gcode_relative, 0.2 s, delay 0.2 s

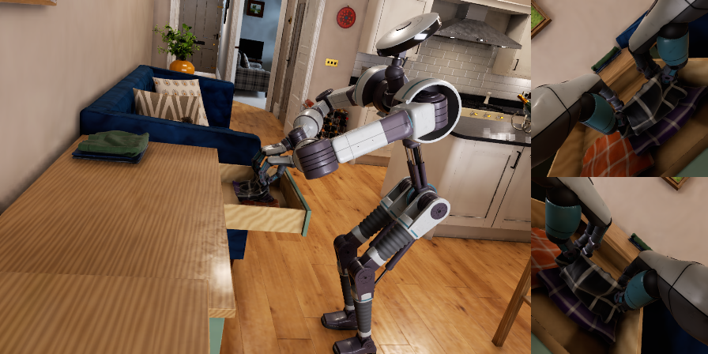R 552 -266 786, 34 1 -94, 91 26 33, 0, tips 21 53 152, 29 74 154, 5 72 155. L 546 -123 789, 33 0 -94, -92 24 -32, 0, tips 27 -54 151, 34 -72 156, 6 -61 152. Base. Camera 921 1496 1436, -21 -91 -35, -97 16 15

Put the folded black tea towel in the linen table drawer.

T1 G91 G1 X-2.8 Y0.1 Z-4.6 A-0.2 B0.3 C0.0 S0.0
T2 G91 G1 X-2.9 Y0.3 Z-3.5 A0.2 B0.3 C0.0 S0.0
